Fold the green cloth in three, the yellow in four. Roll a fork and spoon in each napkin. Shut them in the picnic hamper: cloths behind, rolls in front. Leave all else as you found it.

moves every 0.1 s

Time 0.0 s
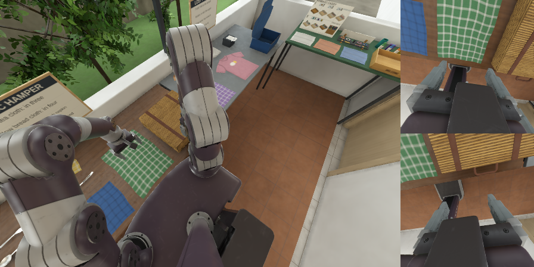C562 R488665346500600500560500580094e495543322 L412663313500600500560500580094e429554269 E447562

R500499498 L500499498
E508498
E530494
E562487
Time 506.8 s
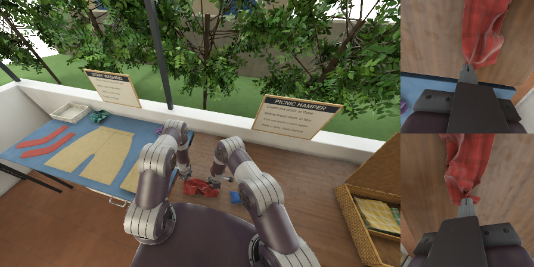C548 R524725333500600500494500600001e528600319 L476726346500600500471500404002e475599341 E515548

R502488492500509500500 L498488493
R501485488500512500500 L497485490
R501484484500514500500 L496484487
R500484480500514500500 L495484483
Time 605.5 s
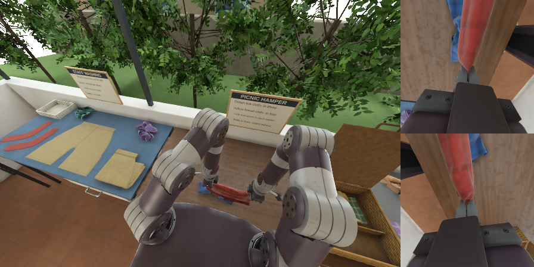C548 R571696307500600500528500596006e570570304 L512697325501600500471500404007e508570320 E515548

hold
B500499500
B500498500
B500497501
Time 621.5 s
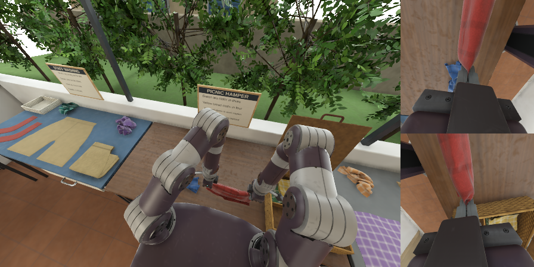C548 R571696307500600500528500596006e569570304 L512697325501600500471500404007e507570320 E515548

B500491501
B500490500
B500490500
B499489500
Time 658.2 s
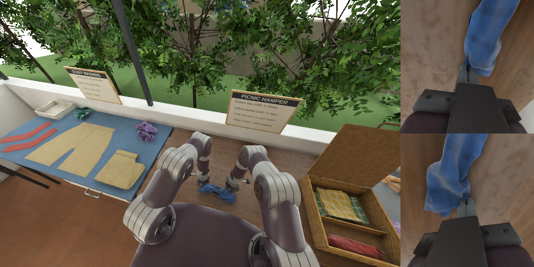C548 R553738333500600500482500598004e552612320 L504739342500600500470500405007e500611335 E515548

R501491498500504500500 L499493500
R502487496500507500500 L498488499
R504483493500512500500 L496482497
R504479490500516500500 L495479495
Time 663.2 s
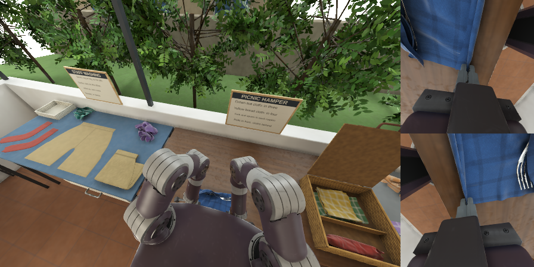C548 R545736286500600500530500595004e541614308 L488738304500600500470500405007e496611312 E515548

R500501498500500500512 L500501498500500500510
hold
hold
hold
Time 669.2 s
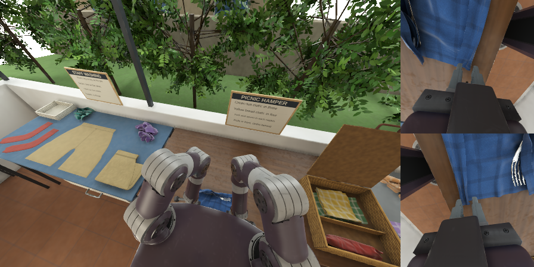C548 R546733287500600500530500595024e541610307 L489734304500600500470500405025e496608313 E515548

R501485503 L501485503
R500491502 L500491502
hold
R500499500
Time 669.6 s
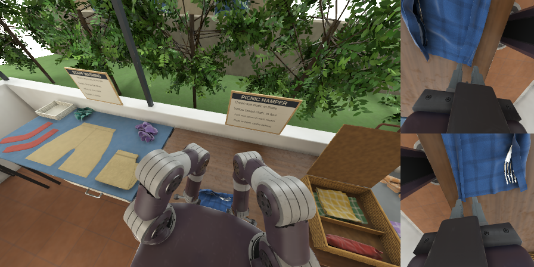C548 R546728288500600500530500595024e542605308 L489730305500600500470500405025e496603314 E515548

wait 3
L501499499
hold
hold
L500500499
hold
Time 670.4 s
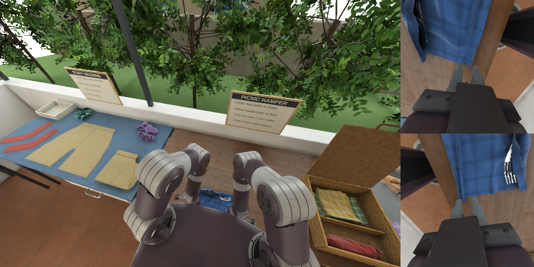C548 R546728288500600500530500595024e542605308 L489730305500600500470500405025e496603313 E515548

hold
hold
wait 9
R499501500 L501500502
R499502502501500500491 L504502506500500500490
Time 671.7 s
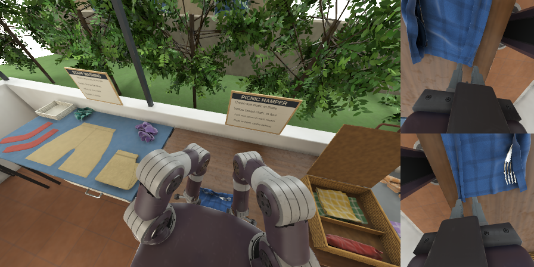C548 R546729288500600500530500595022e542605308 L490730306500600500470500405022e496604314 E515548

R499504504 L507504511
R499506504500500500493 L509506515501500500493
R499509505 L509508516
R499511507 L509510516
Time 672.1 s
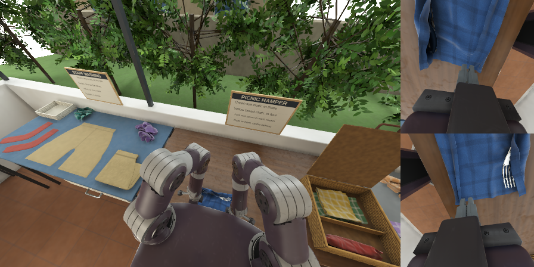C548 R546732291500600500530500595006e542608308 L493734312500600500470500405005e496606316 E515548

R500513506 L507512513
R500513506 L505513510500500500500
R500509504e500511509 L503508505
Re498508516 L501502501
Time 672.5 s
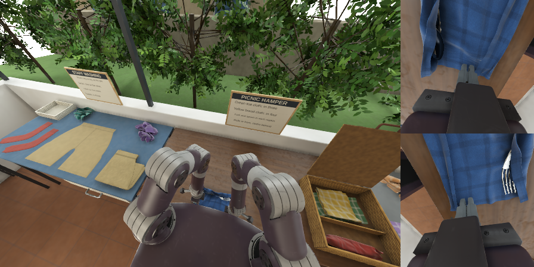C548 R546737293500600500530500595006e542612310 L495738316500600500470500405005e497610318 E515548

Re497506518
Re497506517
Re498507516
Re498507515
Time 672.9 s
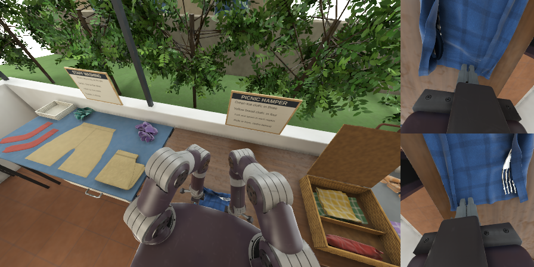C548 R546736293500600500530500595006e541615317 L495738316500600500470500405005e497610317 E515548

Re498507514
R500500499e498506511
R500501499500499500494 L500500499500500500495
R500504499 L500504499
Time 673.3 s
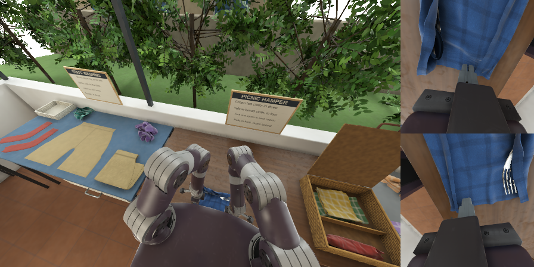C548 R546736293500600500530500596000e540616322 L495737316500600500470500405000e497610317 E515548

R500506498 L500506498
R499505495 L498505494
R498502493 L497502491
R498500491 L496500487
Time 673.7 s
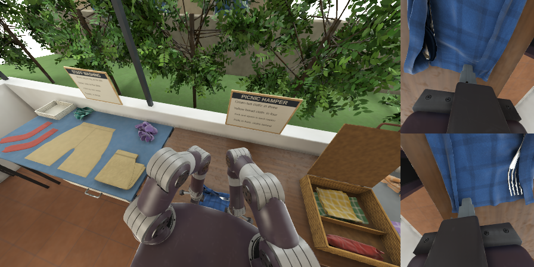C548 R545738291500600500529500596000e539619321 L494739313500600500470500405000e497612317 E515548

R498499489 L495499484
R497499488 L494500482
R497500488 L493500481
R498500487 L494499482
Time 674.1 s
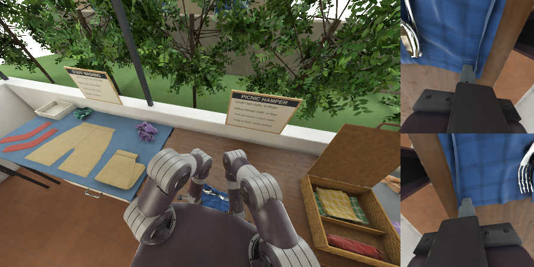C548 R544738286500600500530500595000e536621320 L492739306500600500470500405000e498612314 E515548

R498499488 L494499482
R498499488 L494500481
R498500487 L493500481
R498500486 L494500481
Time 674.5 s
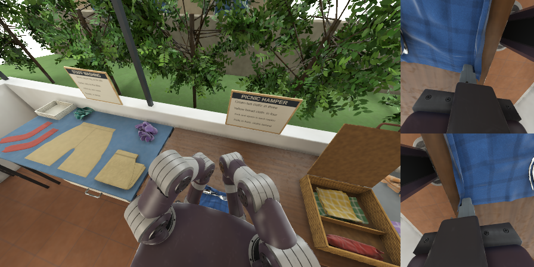C548 R543738281500600500530500596000e532623318 L489739299500600500470500405000e500613310 E515548

R497499488 L494499482
R498499490501500500500 L494499484
R498500492 L495500488
R499500494500500500500 L497500491
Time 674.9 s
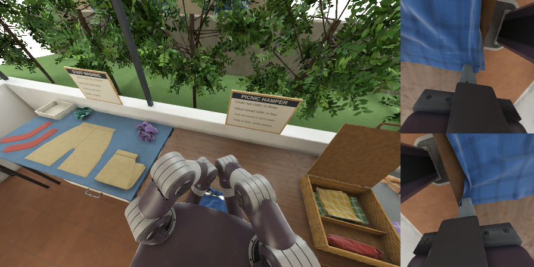C548 R542738278500600500530500595000e528625316 L487739293500600500470500405000e502615306 E515548

R499499496 L499500495
Re495503502 L500500497
hold
R500500499
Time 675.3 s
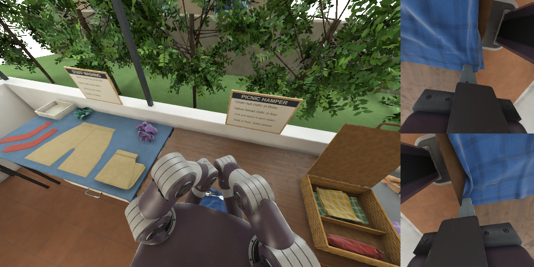C548 R542738277500600500530500595000e527626316 L487739292500600500470500405000e503615305 E515548

hold
hold
R503495500 L497495502e498497509
R506489502500500500510e507496503 L495491506500500500510e495493515
R508483509500500500509 L498485514500500500509
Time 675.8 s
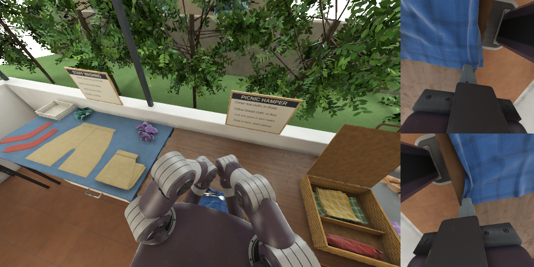C548 R543737278500600500530500595000e529626317 L486739294500600500470500405000e502615308 E515548

R509480518500500500521 L503481521500500500521
R511479528 L508478530
R512481534500500500514 L511480537500500501516
R512487538 L513486541
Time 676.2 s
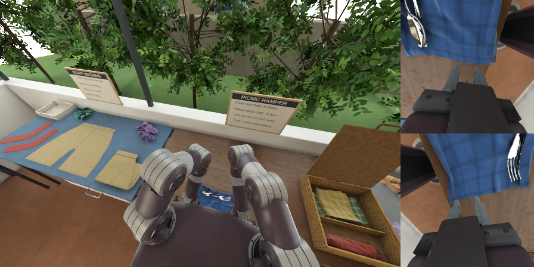C548 R548729288500600500530500595035e543613323 L489731306500600500470500405036e497604316 E515548

R512494540500500500514 L514493542501500500513
R513497543 L515497543
R513498544500501500507 L516498543501500500508
R511498538 L514498537
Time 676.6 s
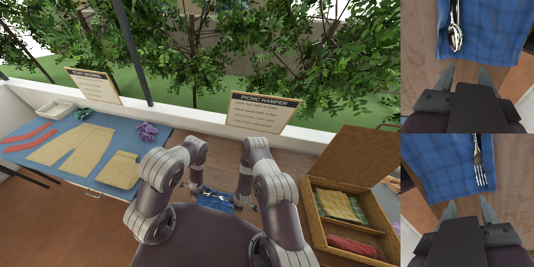C548 R553727306499600500530500595056e553604324 L495729324500600500470500405057e494601322 E515548

R508499528 L511498528e501500512
R504499515 L506499515e502500509
L502499504500500500500e501500504
R500499499 Le500500500
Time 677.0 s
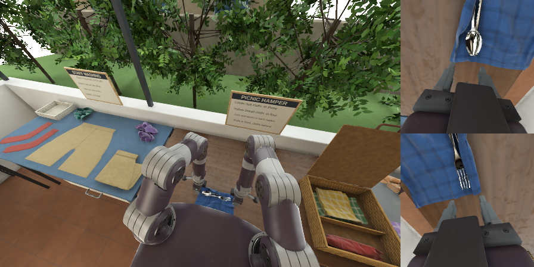C548 R556727314500600500530500595056e556602324 L498729331500600500470500405057e494601325 E515548

hold
hold
R497508494 L503507497e506508503
R494516488 L506516495
